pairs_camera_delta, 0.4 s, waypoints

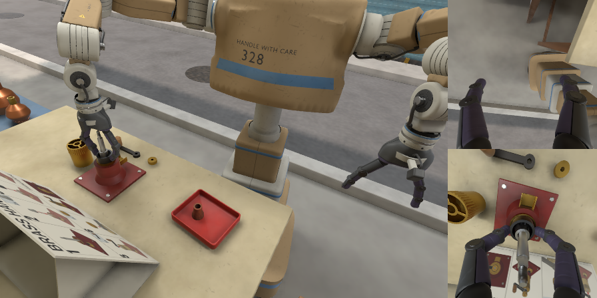R -345 14 717, -7 79 61, 94 25 -22, 38, tips 0 -28 146, 0 27 146. L 365 103 580, -6 79 61, -94 -25 23, 126, tips 0 75 146, 0 -74 147. Base. Camera 1368, 6 -79 -61

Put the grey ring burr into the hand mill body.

R: position x=+1 y=-14 z=-11 rotation rx=-0.4 ry=-0.1 rz=+0.1 grip=+34 thumb thumb_x=+0 thumb_y=-19 thumb_z=+0 index index_x=+0 index_y=+19 index_z=+0 | L: position x=+1 y=+0 z=+0 rotation rx=-0.1 ry=+0.0 rz=+0.0 | base forward=+0 left=+1 turn_left=+0.0
